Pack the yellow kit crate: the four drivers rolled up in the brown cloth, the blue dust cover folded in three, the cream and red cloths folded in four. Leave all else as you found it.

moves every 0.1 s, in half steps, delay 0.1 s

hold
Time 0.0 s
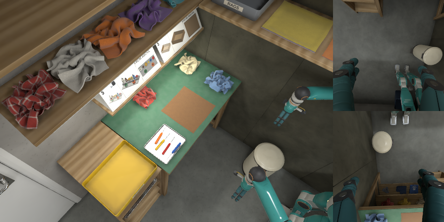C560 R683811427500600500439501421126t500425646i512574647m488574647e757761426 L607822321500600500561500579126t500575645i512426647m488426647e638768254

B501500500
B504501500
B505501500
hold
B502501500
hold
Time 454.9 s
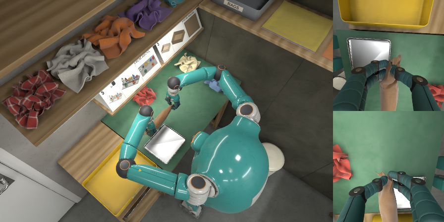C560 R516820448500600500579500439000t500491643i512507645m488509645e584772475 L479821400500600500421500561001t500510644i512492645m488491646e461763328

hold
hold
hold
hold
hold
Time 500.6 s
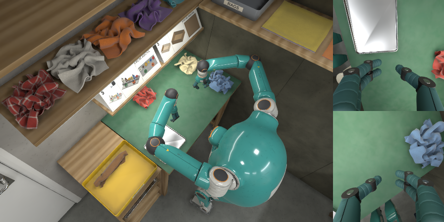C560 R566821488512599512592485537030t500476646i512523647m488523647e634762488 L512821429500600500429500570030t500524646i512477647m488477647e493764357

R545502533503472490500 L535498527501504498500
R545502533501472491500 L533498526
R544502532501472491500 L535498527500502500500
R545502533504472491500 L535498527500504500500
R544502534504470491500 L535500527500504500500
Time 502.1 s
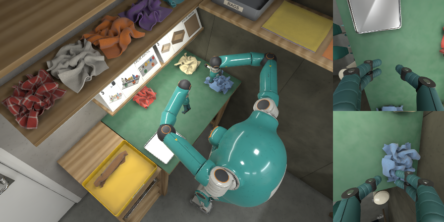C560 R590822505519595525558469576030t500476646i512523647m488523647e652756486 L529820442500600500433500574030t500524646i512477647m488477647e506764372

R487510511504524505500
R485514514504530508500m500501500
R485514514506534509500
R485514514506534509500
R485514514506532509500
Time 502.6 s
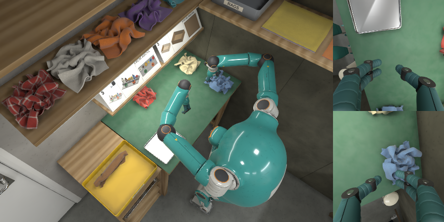C560 R587825508519595523575471559030t500476646i512523647m488523647e649759486 L529820442500600500433500574030t500524646i512477647m488477647e505764372

R485514514506532509500
R486512512506534509500
R488512513506534509500t500499500i500501500
R488514513504532508500
R489514512504532508500
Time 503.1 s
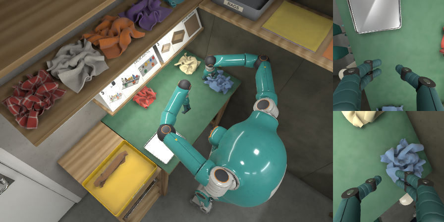C560 R583828511518596523592476531031t500476646i512523647m488523647e645762487 L529820442500600500433500574030t500524646i512477647m488477647e505764372

R490512510506532509500e490504500
R490512510506532509500m500501500e492502501
R490514510506534509500
R490518510504534508500
R491512513504534508500
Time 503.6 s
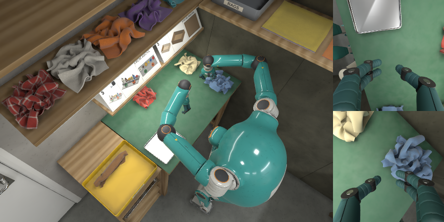C560 R580832514517596521598482500032t500475646i512524647m488524647e642765488 L530821442501600500433501574030t500524646i512477647m488477647e505764372

R492516511504532508500
R492516511504532508500
R490516510504534508500
R493516510504534508500
R496516509504532508500t500499500i500501500
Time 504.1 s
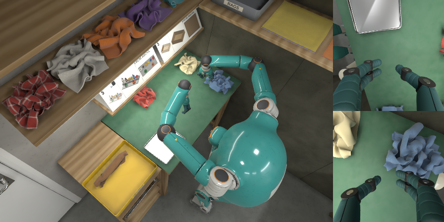C560 R577836518516597520594491468032t500475646i512524647m488524647e639768488 L529820442500600500433500574030t500524646i512477647m488477647e505764372

R494516508506532509500
R494516508504532508500
R498512506503526507500
R499508504504518505500
R499504502503510502500
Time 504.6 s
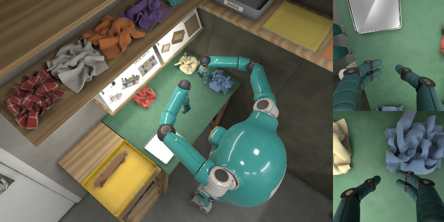C560 R576840520515597519581499442034t500474646i512525647m488524647e637771487 L529820442500600500433500574030t500524646i512477647m488477647e505764372

hold
hold
hold
R502504501497500500500
R503510502
R504512501499500502500t500501500i500499500
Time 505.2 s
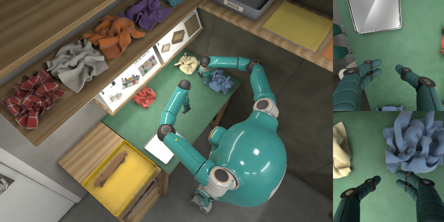C560 R576841520515597519579500438034t500474646i512525647m488524647e637772487 L529820442500600500433500574030t500524646i512477647m488477647e505764372

R506510502499498502500
R505508504
R503510502499500502500
R504512501496500502500
R506510502t500501500i500499500m500499500
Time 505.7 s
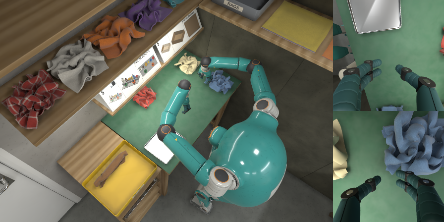C560 R577844521514597518579500439032t500475646i512524647m488524647e639773487 L529820442500600500433500574030t500524646i512477647m488477647e505764372

R505510504499500502500
R503510502499500502500
R503510502498500503500
R504512501
R504512501497500500500
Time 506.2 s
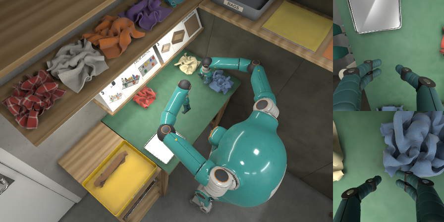C560 R578847521512598515579500439031t500476646i512523647m488524647e640774487 L529820442500600500433500574030t500524646i512477647m488477647e505764372

R503510502497500500500
R503510502496500502500
R503512502
R503510502499500502500
R503510502498500503500
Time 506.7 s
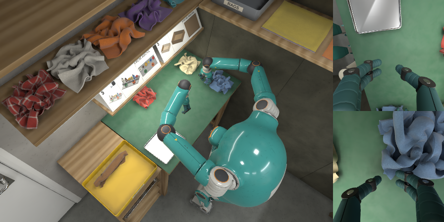C560 R579850522510599513579499439031t500476646i512523647m488523647e640775487 L529820442500600500433500574030t500524646i512477647m488477647e505764372

R503510502
R503512502499500502500
R502512501496500502500
R502512501496500502500
R500508503498500503500
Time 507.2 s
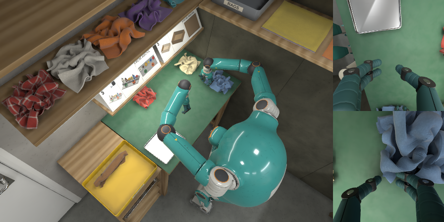C560 R580853522508599510579500439031t500476646i512523647m488523647e641776487 L529820442500600500433500574030t500524646i512477647m488477647e505764372

hold
R500500500501500498500
R500500500501500498500m500499500
hold
R500500500
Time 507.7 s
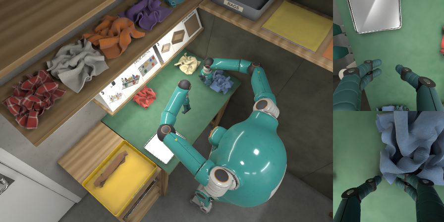C560 R580854522508599510579500439031t500476646i512523647m488524647e641777487 L529820442500600500433500574030t500524646i512477647m488477647e505764372

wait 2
Rt500505500i500494500m500495500
hold
Rt500506500i500494500m500495500
Rt500506500i500494500m500495500
Rt500505500i500494500m500495500
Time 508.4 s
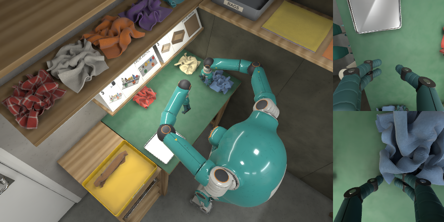C560 R580854522508599510579500439021t500481646i512518647m488519647e641777486 L529820442500600500433500574030t500524646i512477647m488477647e505764372

Rt500505500i500494500m500495500
Rt500505500i500494500m500494500
Rt500505500i500494500m500495500
Rt500505500i500494500m500494500
Rt500505500i500494500m500494500
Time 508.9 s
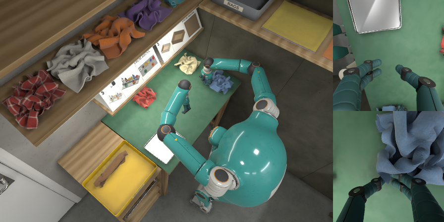C560 R580854522508599510579500439007t500488646i512510647m488513647e641777487 L529820442500600500433500574030t500524646i512477647m488477647e505764372

Rt500505500i500493500m500494500
Rt500506499i500493499m500494499
Rt500506500m500493500
Rt500506499m500494499
Rt500502499i500496498m500495500
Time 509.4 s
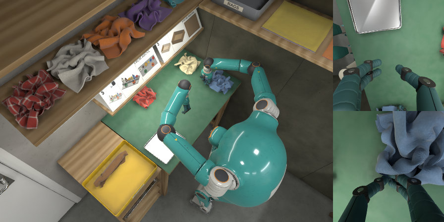C560 R580854522508599510579500439000t500493646i512506648m488506647e641777487 L529820442500600500433500574030t500524646i512477647m488477647e505764372

Rt500506497i500492497m500497498
Rt500510496i500489496m500495498
Rt500510495m500495497
hold
Ri500489495
Rt500510496
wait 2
Rt500511495i500487495m500495498
Rt500516492i500483493m500491496
Rt500520489i500481490m500489494
Rm500489494
Ri500481490
hold
R500500500
R497494498498500503500
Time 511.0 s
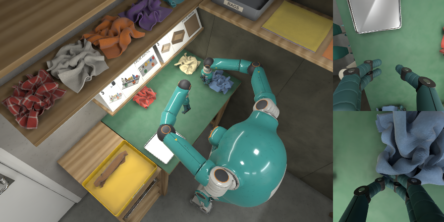C560 R580854522508599510579500439000t500495646i512506648m488500645e641777487 L529820442500600500433500574030t500524646i512477647m488477647e505764372

R495486494495500504500
R493476490496500505500
R489470485498498506500
R488468482499498509500
R487468481501500513500
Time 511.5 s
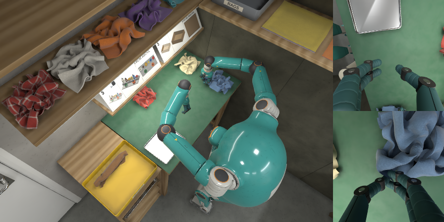C560 R578848519503600507580502439000t500495646i512506648m488500645e643774487 L529820442500600500433500574030t500524646i512477647m488477647e505764372

R487468481501500513500
R490470480499500512500
R488470479499500512500
R488472479500500510500
R489476485500500507500
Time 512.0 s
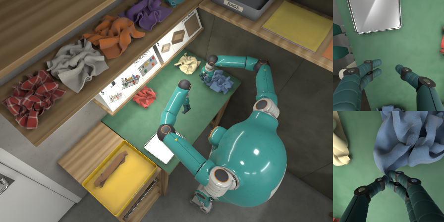C560 R574840514492599508579511439000t500495646i512506648m488500645e648770486 L529820442501600500433500574030t500524646i512477647m488477647e505764372

R491482489499500504500
hold
hold
hold
R500500500
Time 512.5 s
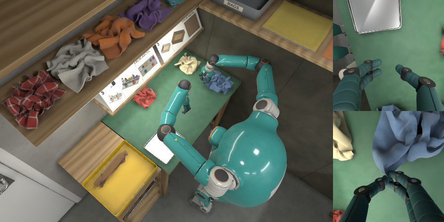C560 R573837512489599508578513439000t500495646i512506648m488500645e650768486 L529820442500600500433500574030t500524646i512477647m488477647e505764372

hold
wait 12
R497486493502500504500 L495498494502498497500
R493470485506500509500 L489496485506498495500t500501500i500499500m500499500
R489450477507500515500 L483492476510498493500
R485438472507500517500 L479490470511496491500
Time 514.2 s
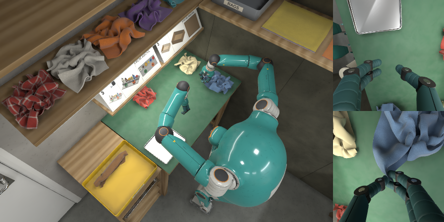C560 R572833510485598510578519440000t500495646i512506648m488500645e652766486 L528820440503600503432500573031t500525646i512477647m488477647e503764369

R485434469507500517500 L476490468513494489500t500501500m500499500
R486434468507498517500 L476490468513496489500t500501500i500499500m500499500
R486434468507498517500 L478488469513496489500m500499500
R486434468507500517500 L481488469513496489500t500501500i500498500m500499500
R483434468507500517500 L479490468511496488500m500499500
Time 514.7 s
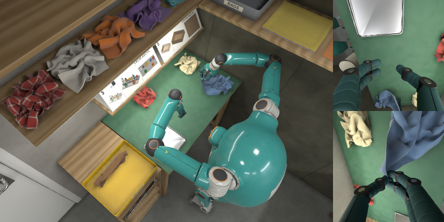C560 R568814501469593518574536442000t500495646i512506648m488500645e659758484 L522817432512598516429498570033t500526646i512476647m488475647e492766355

R483434468506500516500 L478490469511496488500t500502500m500498500
R485436467506500516500 L479488470513496489500t500501500
R486436468508500516500 L479488470513496489500t500502500i500499500
R486436468508498516500 L481488469512496487500m500499500
R485436467507498517500 L481488469512496487500i500498500m500499500
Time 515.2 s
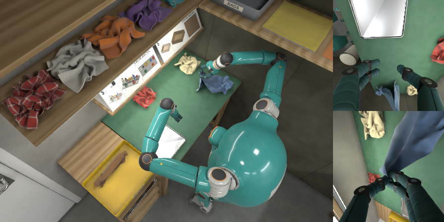C560 R563796493455586524567551446000t500495646i512506649m488500645e664750481 L517813424521594527426497567037t500528646i512474647m488473647e485770339

R484436464506500516500 L481486472513496489500
R484436464507500515500 L482486470513498489500t500501500m500498500
R485436467507500515500 L482488470511498488500
R485436467507500515500e497480498 L482488470512496487500t500502500i500498500
R486436465507500517500e497484498 L482486470512496487500
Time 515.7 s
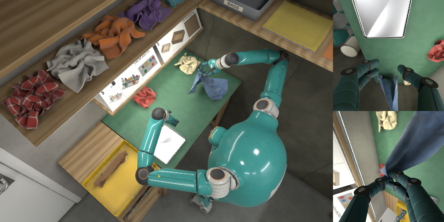C560 R558779483442576529558564449000t500495646i512506649m488500645e664746480 L512810416530587539423498564040t500529646i512472647m488472647e482773323

R486436465507498517500e494490501 L484486471514498488500t500502500m500499500
R486438465507498517500e492492501 L483486473514498488500
R486436465509500519500 L484486471513496485500i500499500m500498500
R486436465509500519500 L484486474515496486500t500501500
R485438467508500516500 L484490474514498488500t500502500i500498500m500498500
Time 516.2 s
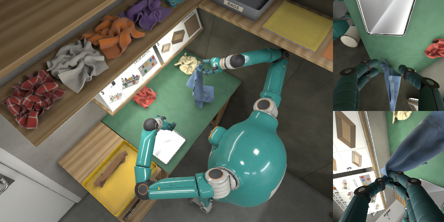C560 R554761474430563535547576455000t500495646i512506649m488500645e662743480 L508805408539577551421500561043t500531646i512470647m488470647e482776308

R486436468508500516500 L484488474513500489500
R486436468508500516500 L484488474515502489500t500502500i500498500m500498500
R486436468510500517500 L486488475517502487500
R488436469510500517500 L486490478517500487500i500498500m500498500
R490448476508500516500 L488492482515500489500t500501500
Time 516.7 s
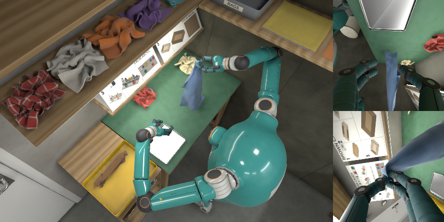C560 R550743465422548539534586462000t500495646i512506649m488500645e653742483 L504802402547564561421500561048t500533646i512468647m488468647e484780295

R493464483508502513500 L491494489511500491500
R497482490
R500494497500500503500 L498500499501500498500
hold
hold
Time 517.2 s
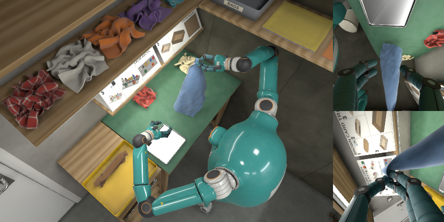C560 R549736462419540542527590466000t500495646i512506649m488500645e648740484 L502801400550557565421500561049t500534646i512467647m488467647e486783290

hold
hold
hold
hold
hold
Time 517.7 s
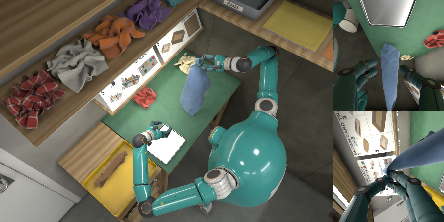C560 R549736462419540542527590465000t500495646i512506649m488500645e648740484 L502801400550557565421500561049t500534646i512467647m488467647e486783290

hold
hold
hold
hold
hold
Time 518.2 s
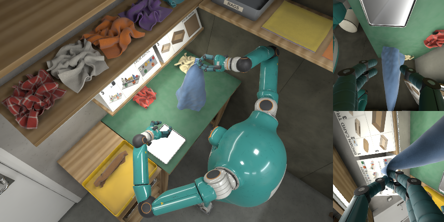C560 R549736462419540542527590465000t500495646i512506649m488500645e648740484 L502801400550557565421500561049t500534646i512467647m488467647e486783290

hold
hold
hold
hold
hold
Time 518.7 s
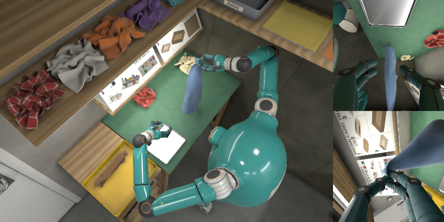C560 R549736462419540542527590465000t500495646i512506649m488500645e648740484 L502801400550557565421500561049t500534646i512467647m488467647e486783290

hold
hold
hold
hold
hold
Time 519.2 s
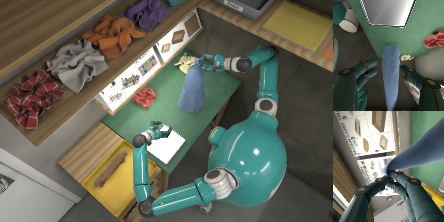C560 R549736462419540542527590465000t500495646i512506649m488500645e648740484 L502801400550557565421500561049t500534646i512467647m488467647e486783290

hold
hold
hold
hold
hold
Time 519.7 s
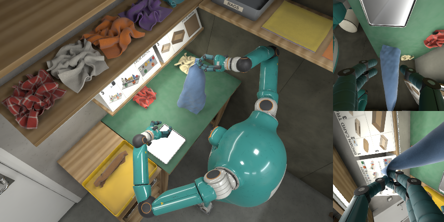C560 R549736462419540542527590465000t500495646i512506649m488500645e648740484 L502801400550557565421500561049t500534646i512467647m488467647e486783290

hold
hold
hold
hold
hold
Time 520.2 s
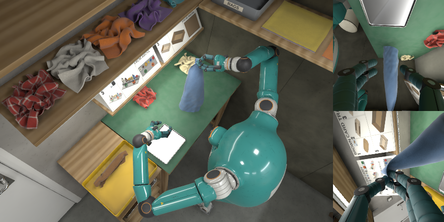C560 R549736462419540542527590465000t500495646i512506649m488500645e648740484 L502801400550557565421500561049t500534646i512467647m488467647e486783290

hold
hold
hold
hold
hold
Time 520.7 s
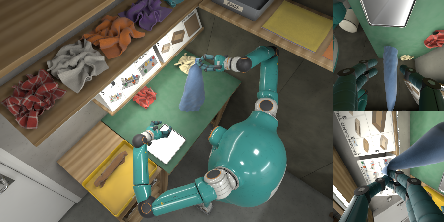C560 R549736462419540542527590465000t500495646i512506649m488500645e648740484 L502801400550557565421500561049t500534646i512467647m488467647e486783290

hold
hold
hold
hold
hold
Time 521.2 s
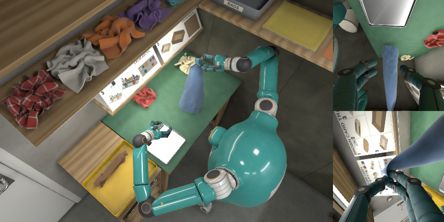C560 R549736462419540542527590465000t500495646i512506649m488500645e648740484 L502801400550557565421500561049t500534646i512467647m488467647e486783290

hold
hold
hold
hold
hold
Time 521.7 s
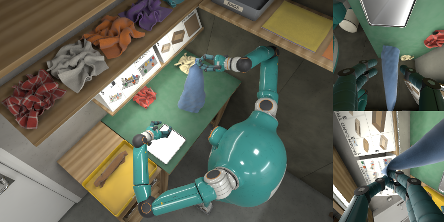C560 R549736462419540542527590465000t500495646i512506649m488500645e648740484 L502801400550557565421500561049t500534646i512467647m488467647e486783290

hold
hold
hold
hold
hold
